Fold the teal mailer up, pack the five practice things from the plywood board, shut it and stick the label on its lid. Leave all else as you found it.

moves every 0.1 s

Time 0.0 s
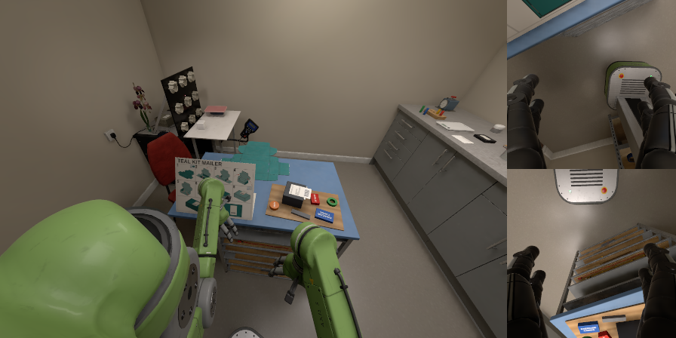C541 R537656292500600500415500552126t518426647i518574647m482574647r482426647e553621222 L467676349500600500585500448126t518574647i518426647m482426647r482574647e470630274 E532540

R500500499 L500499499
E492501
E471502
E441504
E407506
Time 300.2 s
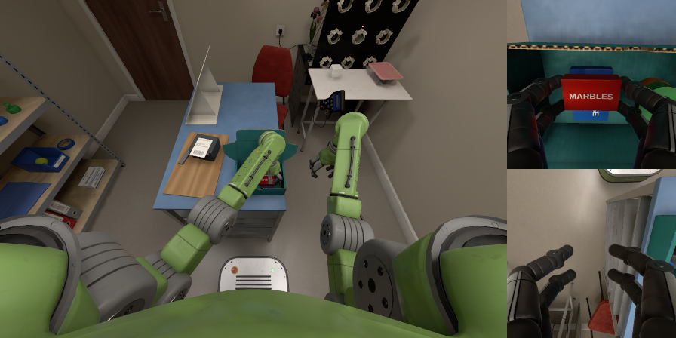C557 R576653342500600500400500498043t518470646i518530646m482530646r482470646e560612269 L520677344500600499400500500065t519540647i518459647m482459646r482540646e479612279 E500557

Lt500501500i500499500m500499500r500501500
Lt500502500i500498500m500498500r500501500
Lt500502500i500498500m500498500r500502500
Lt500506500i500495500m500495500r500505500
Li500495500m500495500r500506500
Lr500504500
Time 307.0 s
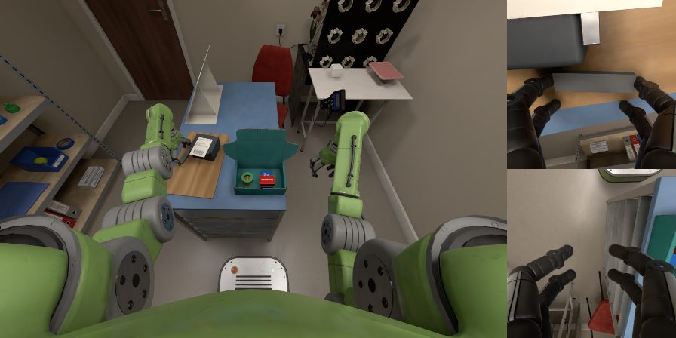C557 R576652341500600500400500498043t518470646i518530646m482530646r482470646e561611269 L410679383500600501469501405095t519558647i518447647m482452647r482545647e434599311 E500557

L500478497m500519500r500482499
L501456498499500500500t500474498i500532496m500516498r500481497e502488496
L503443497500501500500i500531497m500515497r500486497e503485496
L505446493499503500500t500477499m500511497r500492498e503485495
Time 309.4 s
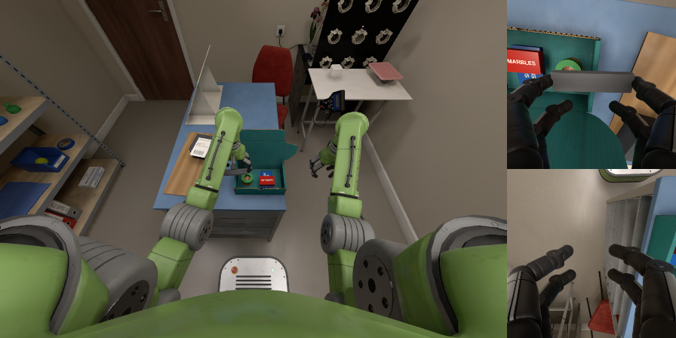C557 R576653342500600500400500498043t518470646i518530646m482530646r482470646e561611269 L488654346499600500400499493094t519556646i518446646m482471645r482529645e465610274 E500557

L559503501500505499500t500480500i500530498m500509499r500491499
L558502502500504499500t500485500i500524499m500496501r500504501
L558502502501504499500t500489501i500520500m500488502r500512502
L554502502501503499500t500491501i500516500m500487502r500514502
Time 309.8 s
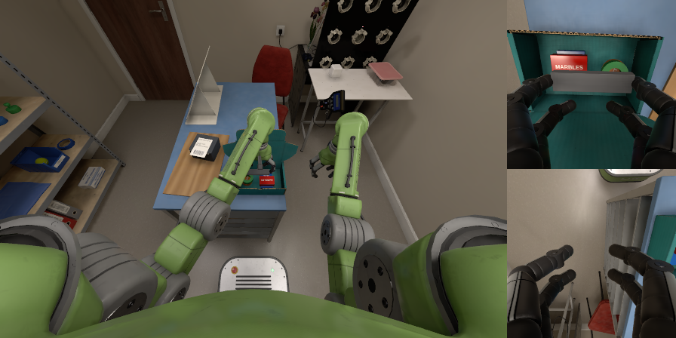C557 R576653342500600500400500498043t518470646i518530646m482530646r482470646e561611269 L512655347499600500400499499095t519556646i518446646m482469646r482531646e476607280 E500557

L535501501t500492501i500514500m500488501r500512501
L514500500t500493500i500512500m500491500r500509500
Lt500492501i500514500m500497500r500503500
Lt500486501i500520500m500505500r500495500
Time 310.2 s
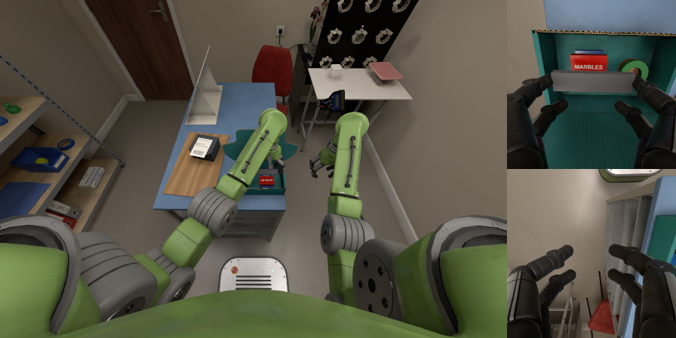C557 R576653342500600500400500498043t518470646i518530646m482530646r482470646e560611269 L518656348500600500400500499095t519557646i518446646m482460646r482540646e480606282 E500557

Lt500480500i500528498m500515498r500485498
Lt500477500i500533497m500518497r500482497
L498499500t500480500i500531498m500512498r500488498
R499499499 L497499500t500485500i500525499m500498500r500502500
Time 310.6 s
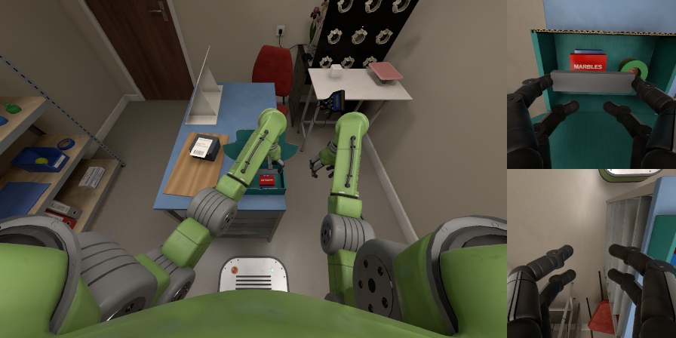C557 R576653342500600500400500498043t518470646i518530646m482530646r482470646e560611269 L518656348500600500400500499094t519556646i518446646m482477644r482524644e480606282 E500557

Lt500488501i500520500m500490502r500510502
Lt500490501i500516500m500486502r500513502
Lt500492501i500514501m500488502r500512502
Lt500493501i500512501m500491501r500509501
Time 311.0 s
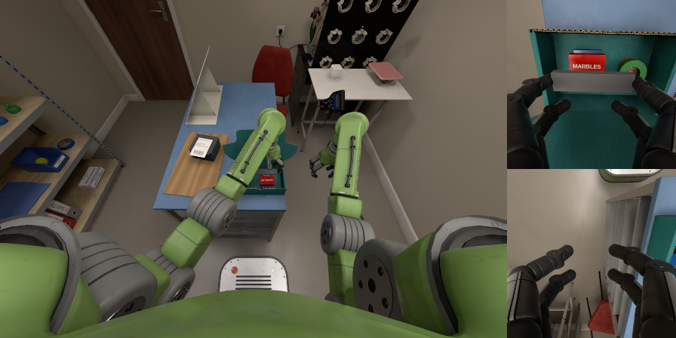C557 R576653342500600500400500498043t518470646i518530646m482530646r482470646e561611269 L518656348500600500400500499095t519557646i518446646m482462647r482537647e480606282 E500557

L499506499
L499520499t500488501i500517500m500503499r500498499
L499530499t500482500i500526499m500513498r500487498
L499530499t500474499i500538495m500524495r500476495
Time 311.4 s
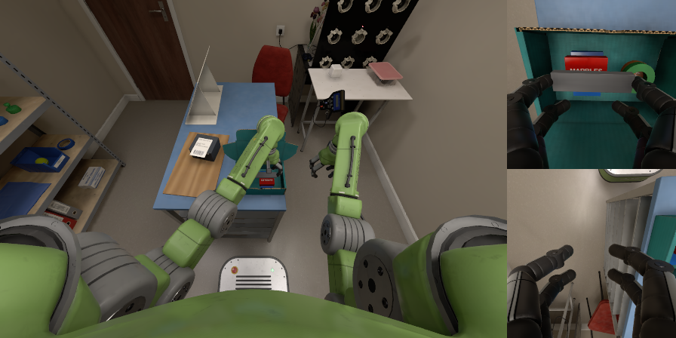C557 R576653342500600500400500498043t518470646i518530646m482530646r482470646e560611269 L518664348500600500400500499094t519556646i518446646m482467646r482533646e479610282 E500557

L499526499t500473499i500539495m500521496r500479496
L499521498t500480500i500532497m500506499r500494499
L499515498t500490500i500516500m500495501r500505501
Lt500501500i500500501m500491502r500509502
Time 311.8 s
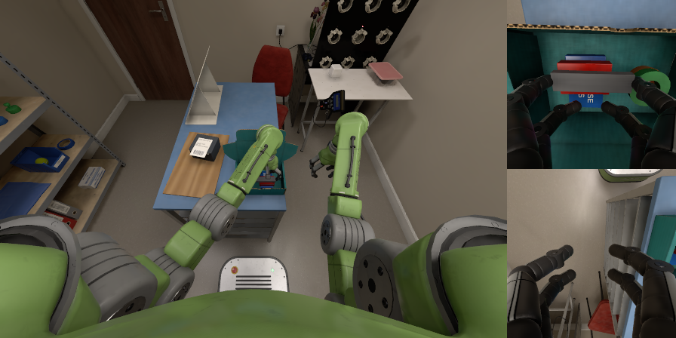C557 R576653342500600500400500498043t518470646i518530646m482530646r482470646e560611269 L518673348500600500400500499095t519556646i518446646m482477644r482523644e479614281 E500557

Li500499500m500492501r500508501
Lt500501500i500498500m500494501r500506501
Lt500501500i500499500m500495500r500505500
Lt500502500i500498500m500496500r500504500
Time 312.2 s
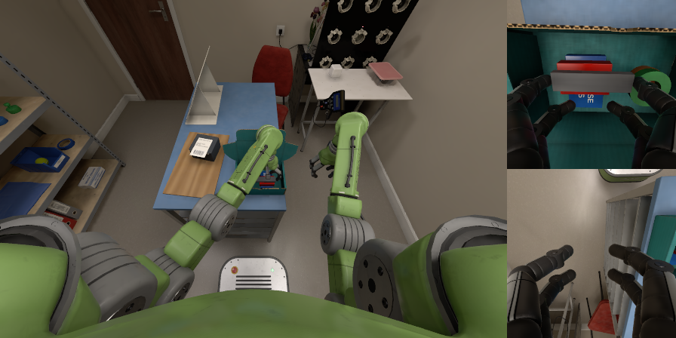C557 R576653342500600500400500498043t518470646i518530646m482530646r482470646e560611269 L518672348500600500400500499100t519559646i518443646m482470645r482530645e479614281 E500557

Lt500506500i500493500m500486501r500514501
Lt500509500i500488500m500475502r500525502
Lt500510500i500487500m500471501r500529501
Lt500504500i500492500m500479500r500521500
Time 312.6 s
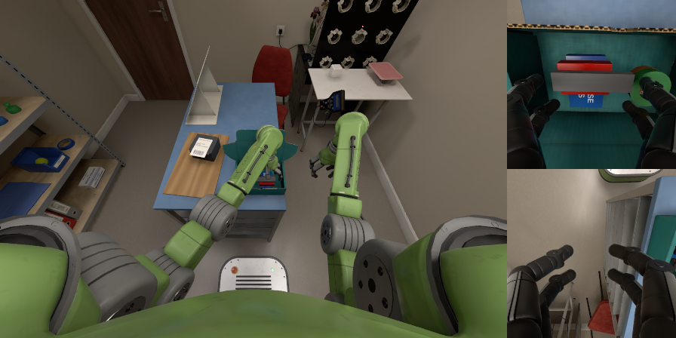C557 R576653342500600500400500498043t518470646i518530646m482530646r482470646e560611269 L518672348500600500400500499123t519569646i518430646m482444647r482556647e479614281 E500557

Lt500498501i500499501
Lt500495501i500503500m500496500r500504500
Lt500495500i500505500m500498500
Lt500497500i500505500
Li500504500
Li500503500
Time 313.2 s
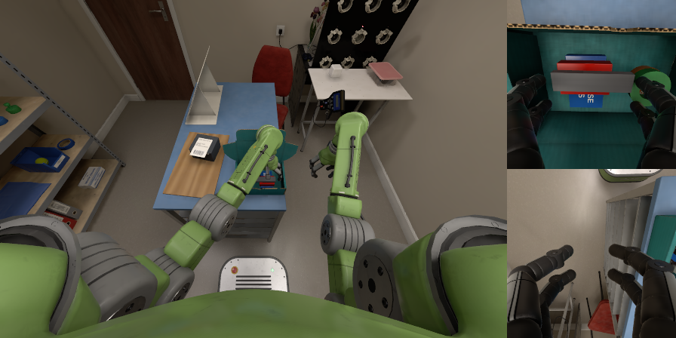C557 R576653342500600500400500498043t518470646i518530646m482530646r482470646e560611269 L518672348500600500400500499112t519563647i518435647m482437647r482563647e479614281 E500557

L498490498
L496473495
L493459491
L489456487
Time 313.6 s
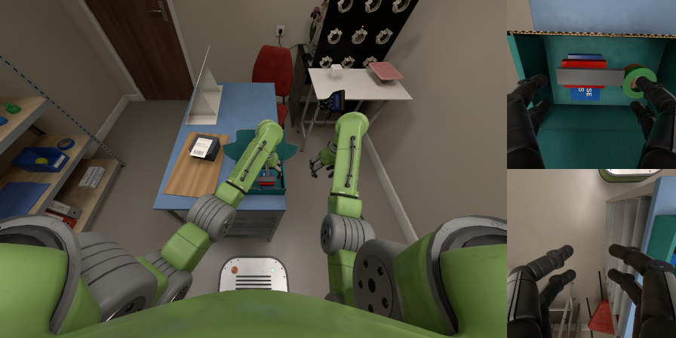C558 R576653342500600500400500498043t518470646i518530646m482530646r482470646e560611269 L516663346500600501400500499110t519563647i518437647m482437647r482563647e478611279 E500557

L483465488498497498500t500495500i500505500m500506500r500494500
L476482494494492495500t500489500i500511500m500511500r500489500
L471495499491488492500t500489500i500511500m500512500r500488500
L469500501491486490500t500492500i500511500m500512500r500488500
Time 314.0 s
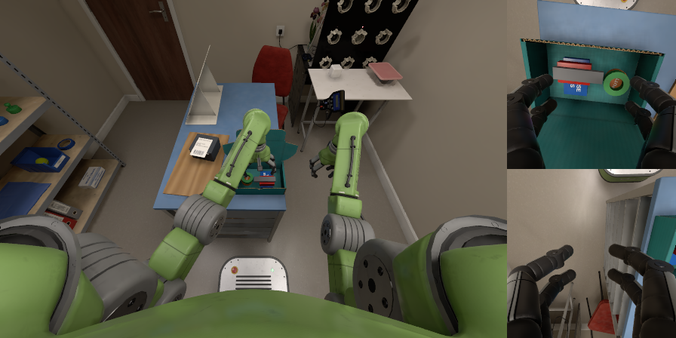C557 R576653342500600500400500498043t518470646i518530646m482530646r482470646e560611269 L508654344507600495401506490092t519554647i518446647m482446646r482554647e472606278 E500557

L469500501491485490500t500495500i500511500m500512500r500488500
L470500500491485490500t500496500i500512500m500512500r500488500
R490499497502500500500t500505500i500496500m500496500r500505500 L470500499491486490500t500494500i500512500m500512500r500488500
R472501497504500500500 L470500499492486490500t500493500i500512500m500510500r500490500
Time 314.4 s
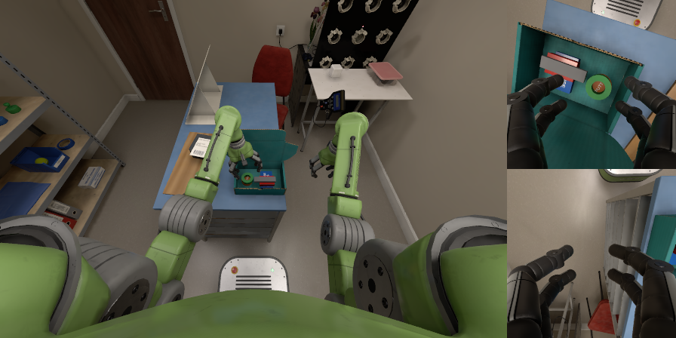C557 R575653341500600501400500498042t518471646i518529646m482529646r482471646e560611268 L497654344524596486407518468073t519548647i518459647m482460646r482540647e465604277 E500557

R458502496505500500500t500505500m500496500 L470499500492486490500t500491500i500505500m500505500r500495500
R454503496506501500500i500497500m500496500r500504500 L469500500492486491500t500491500i500505500m500504500r500496500
R454505496506501500500t500512496i500484495m500483495r500517495 L469499501492486491500t500498500i500502500m500501500r500499500
R454508496506500501500t500502500i500499500m500498500r500502500 L470499500492486490500t500492499i500516497m500515497r500484497
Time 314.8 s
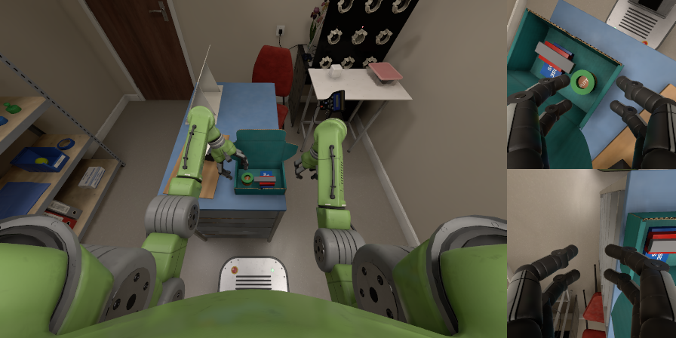C557 R558655341501600509400501499028t518478646i518522645m482522645r482479646e556615261 L485654344540590482419526448056t519538647i518466647m482466647r482534647e458602278 E500557

R455509496506500501500t500498501i500502501m500502501r500497501 L471499500492486490500t500498500i500501500m500501500r500499500
R456509496506500501500 L471499500492486490500t500495500
R465508497505500501500 L471499500491486490500
R482504498 L471498500491486490500
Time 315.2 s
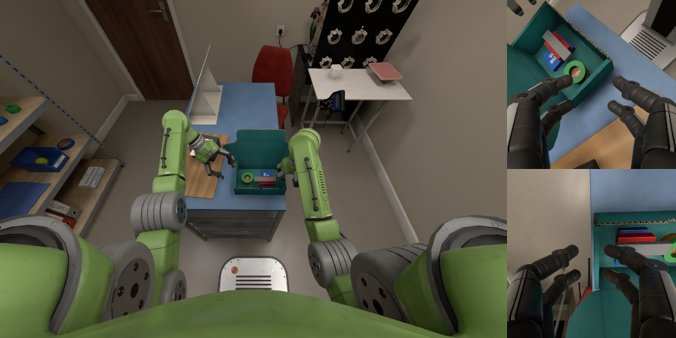C557 R540658339500599517400500499031t518477647i518524646m482523646r482476646e553618256 L473654344556581482435530430049t519533647i518468647m482468646r482532647e450600279 E500557

R496501499501500500500 L472498502492486491500
L474498506492485491500
L478498511492485491500
L480498516492486490500
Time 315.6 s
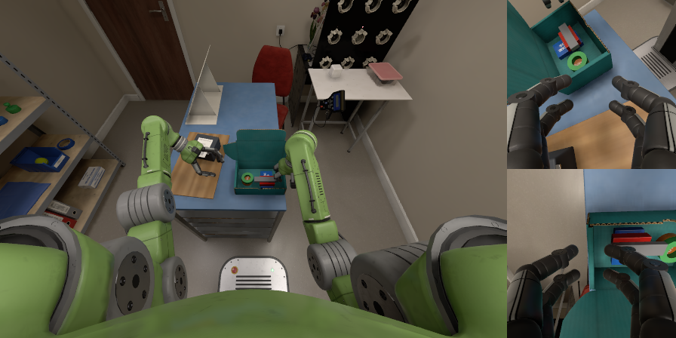C557 R539659339500598517400500499032t518476647i518524646m482523646r482476647e553618256 L463653347570570486456528415050t519533647i518467647m482467646r482533647e443599283 E500557

L483497519492486490500
L484496521492486491500
L488497521492485491500
L493497522493485491500
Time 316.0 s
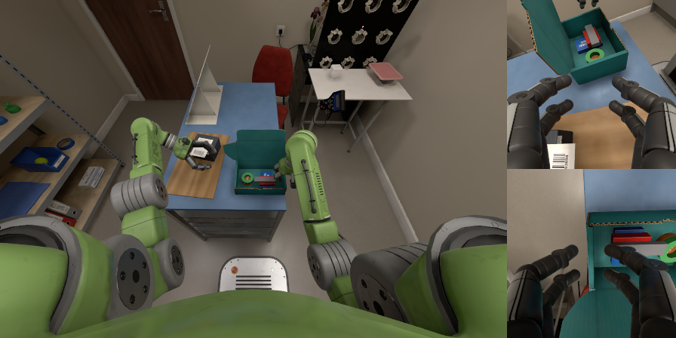C557 R539659339500598517400500499032t518476647i518524646m482523646r482476647e553618255 L457651356581558494477522405050t519533647i518467647m482467646r482533647e436600290 E500557

L500498523493485490500
L505498524493485490500
L509499524492485491500
L510498524492485491500
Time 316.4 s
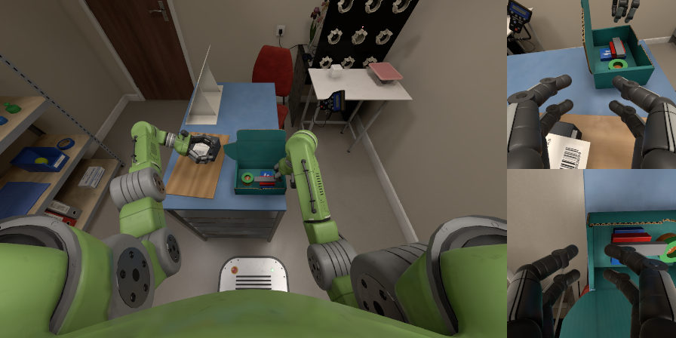C557 R539659339500598517400500499032t518476647i518524646m482523646r482476647e553618255 L458650366589546505500512401050t519533647i518467647m482467646r482533647e433602295 E500557

L511498524492485491500
L511499524493485490500
L509499519495488492500
L505499509
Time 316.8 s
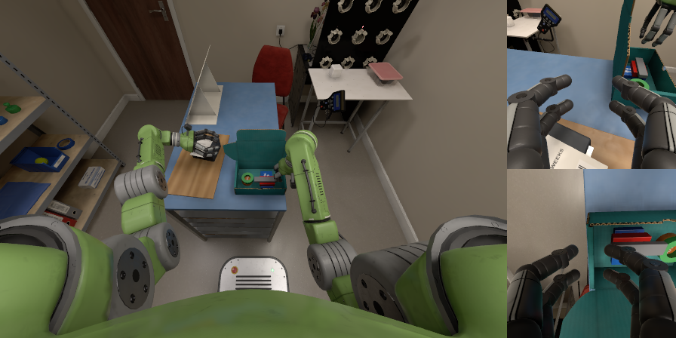C557 R539659339500598517400500499032t518476647i518524646m482523646r482476647e553618255 L461650376592535518519500402050t519533647i518467647m482467646r482533647e433603297 E500557

hold
L502500499500499500500
hold
L501499499
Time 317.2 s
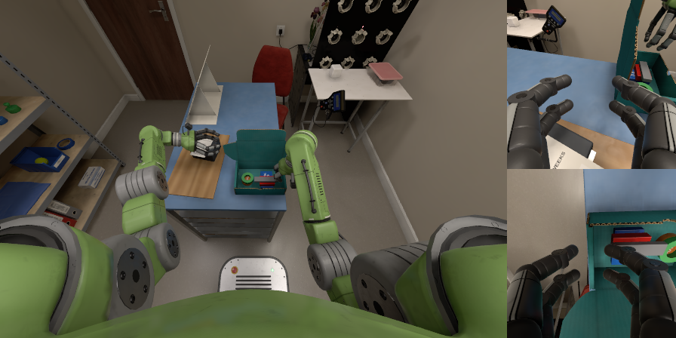C557 R539659339500598517400500499032t518476647i518524646m482523646r482476647e553618255 L462650377592534520521500402050t519533647i518467647m482467646r482533647e433604297 E500557

hold
hold
R501500499 L503498498
hold
hold
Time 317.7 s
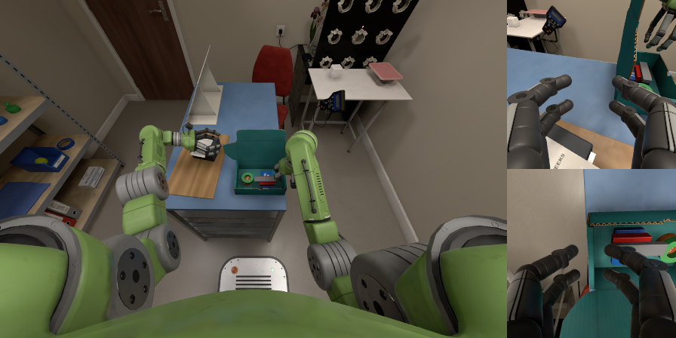C557 R540659339500598517400500499032t518476647i518524646m482523646r482476647e553618255 L462649377592534520521500402050t519533647i518467647m482467646r482533647e433604297 E500557

R501499499
hold
R501501499
R501509499
R502519499
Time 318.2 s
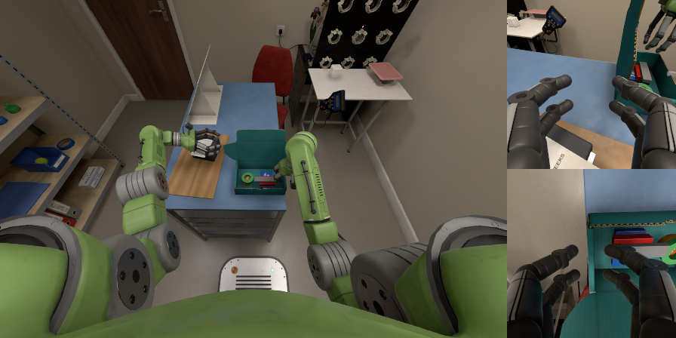C557 R540661339500599517400500499032t518476647i518524646m482523646r482476647e553619255 L462650377592534520521500402050t519533647i518467647m482467646r482533647e433604297 E500557

R502526499
R502526499
R501517499
R501507499
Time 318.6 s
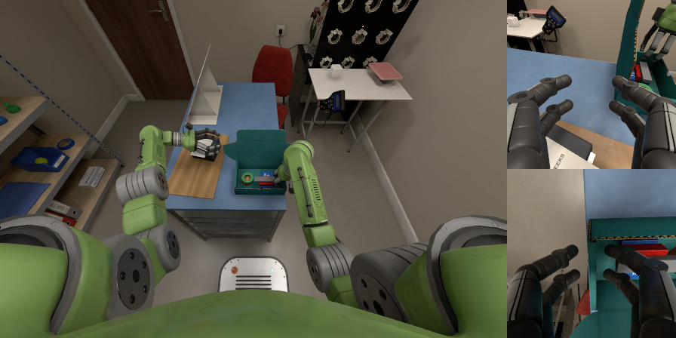C557 R540670339500599517400500499032t518476647i518524646m482523646r482476647e553623254 L462650377592534520521500402050t519533647i518467647m482467646r482533647e433604297 E500557

hold
Rt500503500i500499500m500498500r500502500
Rt500505500i500496500m500496500r500505500
Rt500505500m500496500
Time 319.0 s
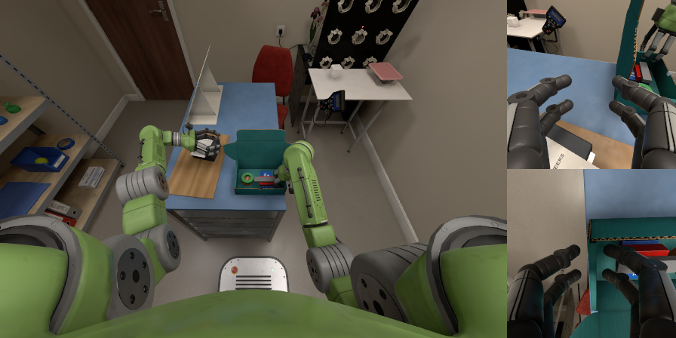C557 R540670339500598517400500499026t518480647i518522646m482521646r482479647e554623254 L462650377592534520521500402050t519533647i518467647m482467646r482533647e433604297 E500557

Rt500505500i500496500m500496500r500505500
Rt500505500i500496500m500496500r500505500
Rt500505500i500496500m500496500r500505500
Rt500505500i500496500m500496500r500505500
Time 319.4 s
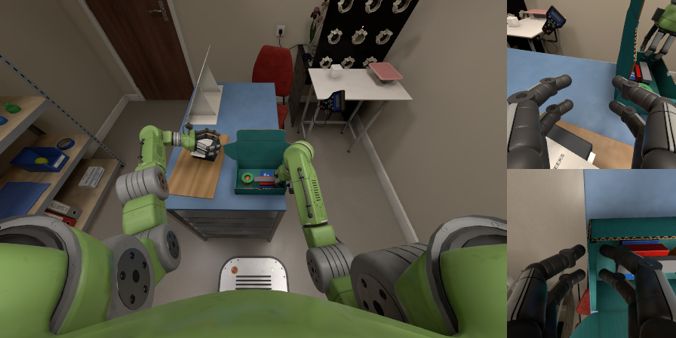C557 R540670339500598517400500499016t519486647i518518646m482517646r482484647e554623254 L462650377592534520521500402050t519533647i518467647m482467646r482533647e433604297 E500557

Rt500505500i500496500m500496500r500505500
Rt500505500i500496500m500496500r500505500
Rt500505500i500496500m500496500r500505500
Rt500501500i500496501m500495500r500505500
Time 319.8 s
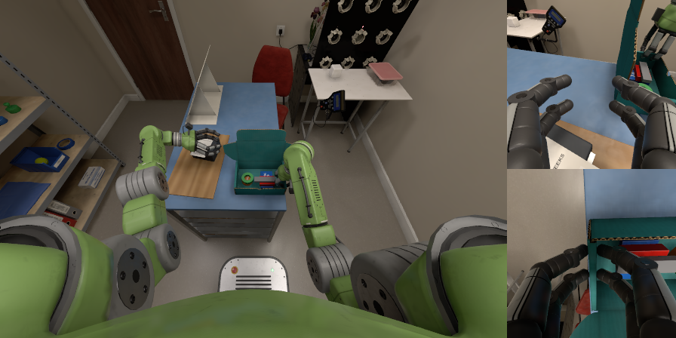C557 R540670339500598517400500499008t519490647i518514646m482514647r482489647e554623254 L462650377592534520521500402050t519533647i518467647m482467646r482533647e433604297 E500557

Ri500501500m500501500r500505500
Rt500507497i500493497m500492497r500508497
Rt500520490i500475487m500474487r500525486
Rt500530481i500460474m500459473r500539471
R500499499t500532478i500457468m500456467r500542466
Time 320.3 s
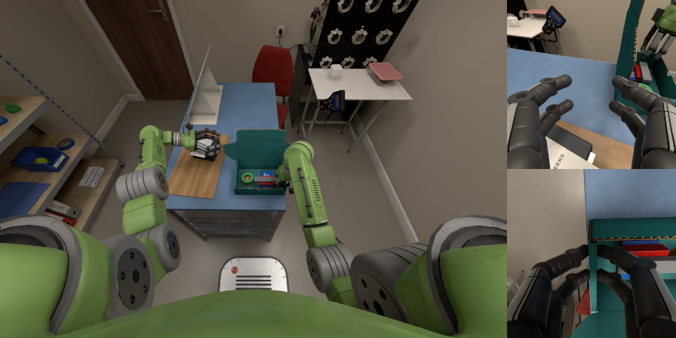C557 R540670339500599517400500499003t519493646i518512646m482512646r482492646e553623254 L462650377592534520521500402050t519533647i518467647m482467646r482533647e433604297 E500557

Ri500458469r500541467 L502499498
Rr500541468 L510499497e506507496
Rm500457468e500500502 L519499496e511515491
Re500499501 L525499495499500500500e514518489
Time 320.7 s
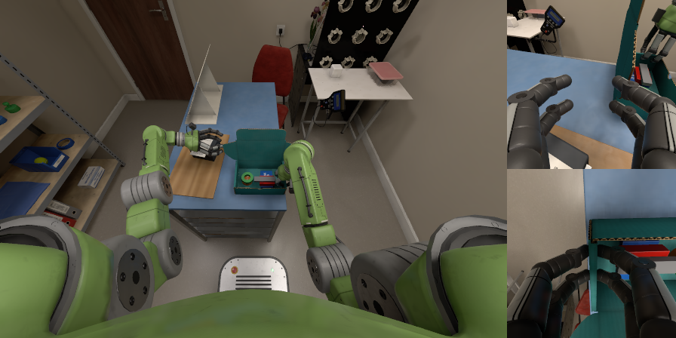C557 R540669339500599517400500499003t519493646i518512645m482511646r482493646e554622254 L467649376592534520521500402050t519533647i518467647m482467646r482533647e436606295 E500557

L525499494
L517499487
L508499480500500500500t500501500
L506499475
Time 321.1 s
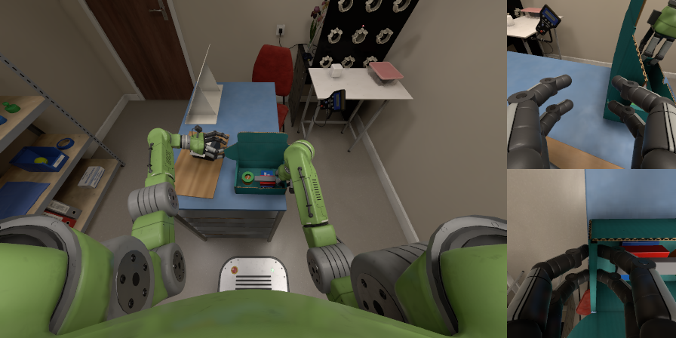C558 R540669339500599517400501499003t519493646i518512645m482511646r482492646e553622254 L473649371592535520521499402049t519533646i518467647m482467646r482531646e440610288 E500557

L509499475
L514499478r500503500
L519499482
L523500486
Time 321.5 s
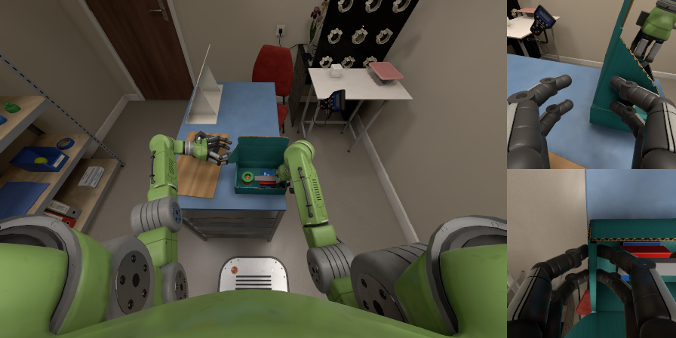C557 R541669339501599517400501499002t519493646i518511645m482511646r482492646e554622254 L478648363592535520522499402046t519529645i518467647m482467646r482533646e444612279 E500557

L525500490t500501501i500503500m500502500r500499500
L526501494t500496500i500511498m500510498r500490498
L526501498t500488498i500522494m500522495r500478495
L520500500t500478492i500534486m500534487r500465487
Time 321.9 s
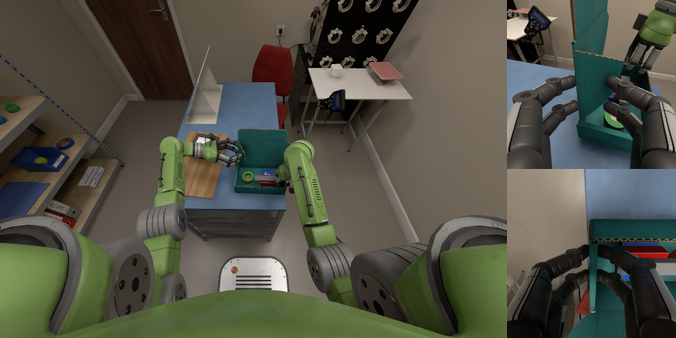C557 R540669339501599517400501500002t519493646i518512645m482511646r482492646e553622254 L488648362592535520521499402027t518522645i518479644m482480644r482520643e448614276 E500557

L513499500t500470486i500542478m500540479r500459479
L510501499t500479490i500528485m500530485r500474487
L511501498t500492497i500509497m500514496r500498501
Ri500459470m500459469r500542467 L512501498t500499500i500501501m500507500r500504504
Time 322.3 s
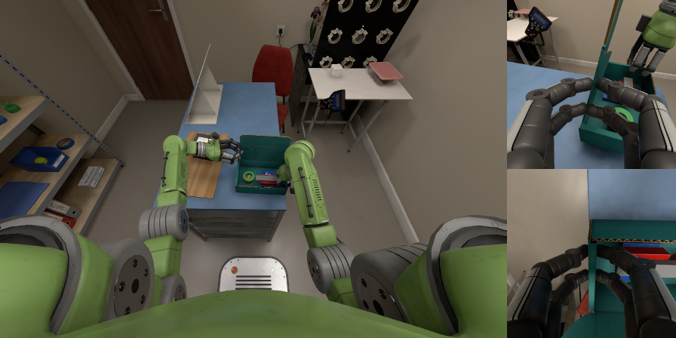C557 R541669339501599517400501500002t519493646i518511645m482510645r482491646e554622254 L491648363591535520522500402001t518511641i518495639m482488640r482501637e449614275 E500557

L513502498
Rt499531479m500460470 L511504498t500489495i500513493m500520491r500493496
L509504498t500486493i500517490m500525488r500486492
Rm500461471 L508505498t500484492i500520488m500528486r500484490
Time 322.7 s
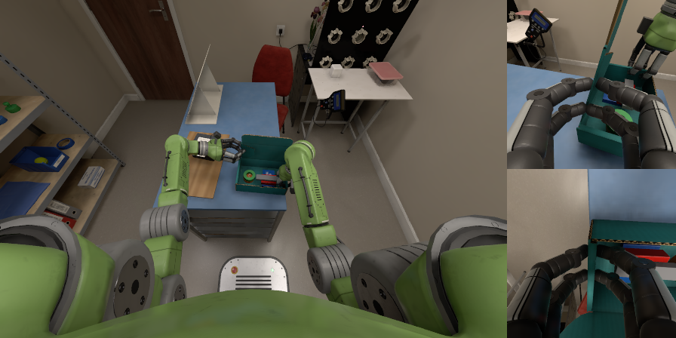C557 R542669339501599517400501500002t519492646i518511645m482509645r482490646e554622254 L492647364591535521522500402000t518511641i518495639m482487640r482500637e450614276 E500557

Rm500460470 L509505498t500484492i500520488m500528486
L509505498i500520487m500528485
L509504498
L509505498
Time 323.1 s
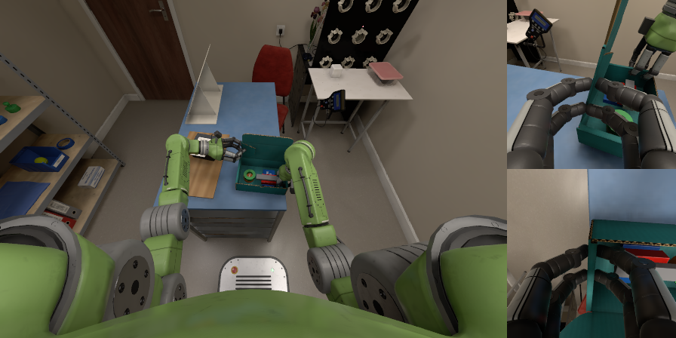C557 R542669339502599517400502500002t519492646i518511645m482508645r482489646e554622254 L493647364591535521522501402000t518511641i518495639m482487640r482500637e450614277 E500557

L508505498
hold
L508505497t500488494i500517490m500523489r500489494
Lt500495498i500507497m500510497r500496498
